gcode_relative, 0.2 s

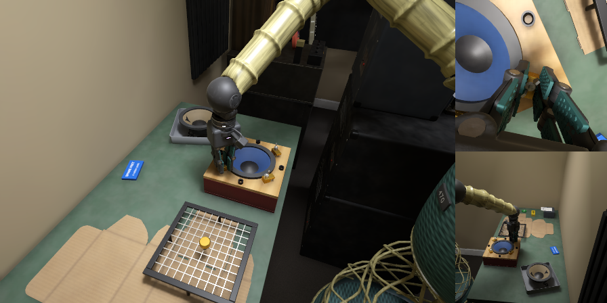R 708 -30 112, -1 -1 -100, 67 75 -1, 17. Camera 487 486 644, 28 -70 -65, -92 -39 2

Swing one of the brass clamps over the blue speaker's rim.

G91 G1 X0.2 Y-0.1 Z0.8 A-0.7 B-0.7 C-6.2 S0.0
